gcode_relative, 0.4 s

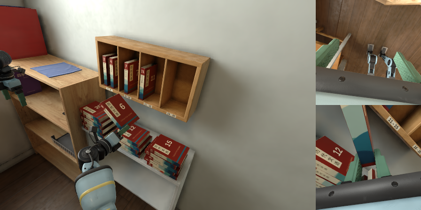R 605 -336 199, 99 -13 0, -7 -59 81, 24. L 505 249 221, 0 0 -100, 0 -100 0, 110. Base. Camera 128 -628 685, 82 25 -52, 36 -93 12

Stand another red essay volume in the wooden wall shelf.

T1 G91 G1 X10.9 Y80.2 Z57.8 A30.7 B-4.0 C-1.1 S0.0
